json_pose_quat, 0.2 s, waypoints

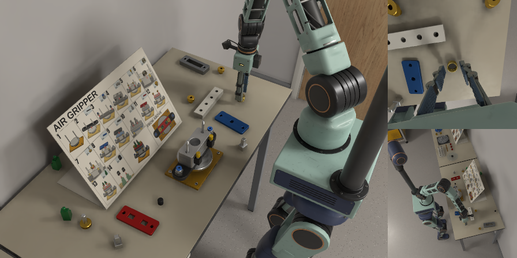R 370 -266 42, 0 1 -100, 12 -99 -1, 43. Base. Camera -53 844 1054, 34 -61 -72, -87 -50 1
{"arm": {"position": [0.370, -0.266, 0.042], "rotation": [0.003, -0.998, -0.060, 0.000], "gripper": 0.043}, "base": [0.000, 0.000, 0.000]}

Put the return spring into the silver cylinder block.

{"arm": {"position": [0.370, -0.266, 0.038], "rotation": [0.002, -0.998, -0.060, -0.001]}, "base": [-0.001, 0.000, 0.000]}
